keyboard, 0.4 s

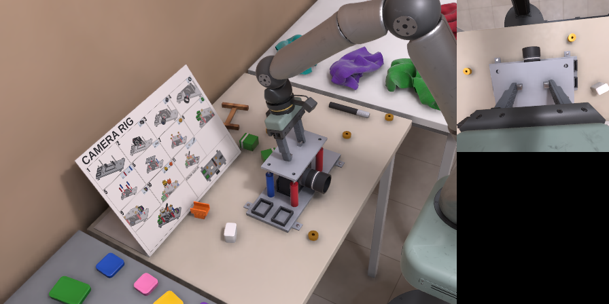R 74 925 1003, 20 97 -13, -55 0 -84, 66. Base. Camera 1063, -7 68 73, 99 10 0

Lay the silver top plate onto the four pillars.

> f12 x9
